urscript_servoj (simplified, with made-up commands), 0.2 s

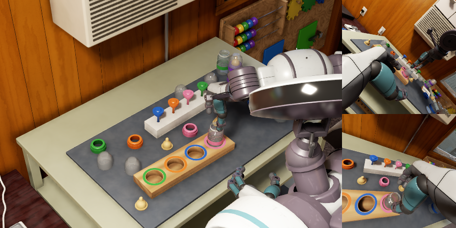R joints 101 67 -77 133 42 -91 93, 633 -281 146, 4 3 -100, 88 -47 2, 62, tips 21 16 153, 30 98 155, 6 98 155. L joints 47 15 -90 136 -60 -91 142, 386 -198 134, 60 -77 -22, -79 -62 0, 68, tips 21 -14 153, 30 -102 155, 6 -102 154. Torso joints 388. Base. Camera -217 691 1269, 56 -51 -66, -67 -74 1
right: servoj([1.7611, 1.1624, -1.3460, 2.3126, 0.7400, -1.5839, 1.6250])
right: rq_move(123)
right: set_thumb([0.021, 0.016, 0.153])
right: set_index([0.030, 0.098, 0.155])
right: set_middle([0.006, 0.098, 0.155])
left: servoj([0.8123, 0.2652, -1.5657, 2.3718, -1.0517, -1.5799, 2.4810])
left: rq_move(109)
left: set_thumb([0.021, -0.014, 0.153])
left: set_index([0.030, -0.102, 0.155])
left: set_middle([0.006, -0.102, 0.154])
set_torso([0.388])
set_base([0.000, 0.000, 0.0000])

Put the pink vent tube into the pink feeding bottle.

right: servoj([1.8201, 1.1623, -1.3093, 2.2466, 0.8258, -1.5439, 1.4836])
right: rq_move(122)
right: set_index([0.030, 0.099, 0.155])
right: set_middle([0.006, 0.099, 0.154])
left: servoj([0.8122, 0.2655, -1.5647, 2.3697, -1.0492, -1.5791, 2.4825])
left: set_thumb([0.022, -0.014, 0.153])
left: set_middle([0.006, -0.103, 0.154])
